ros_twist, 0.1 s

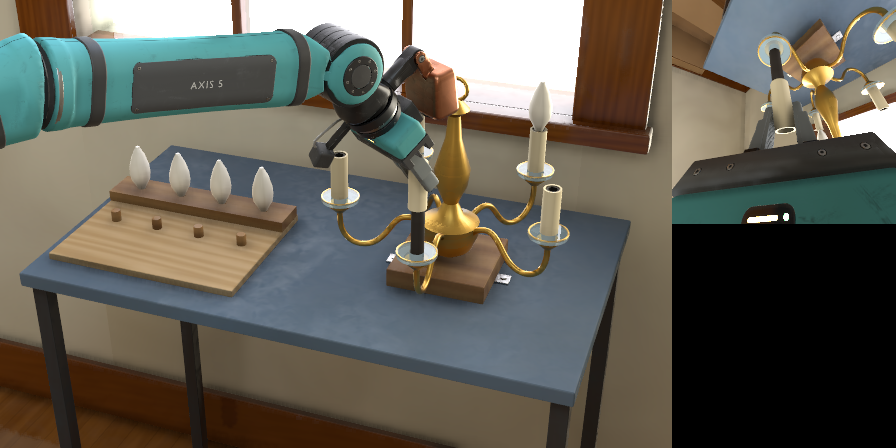R 576 -389 241, 45 -34 -82, 60 80 0, 25. Base. Camera -699 -711 912, 82 28 -49, 32 -95 -1

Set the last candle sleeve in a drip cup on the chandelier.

twist: {linear: {x: -0.004, y: -0.001, z: -0.009}, angular: {x: 0.00, y: 0.00, z: 0.00}}
gripper: {position: 0.021}
cmd_vel: {linear: {x: 0.000, y: 0.000}, angular: {z: 0.00}}
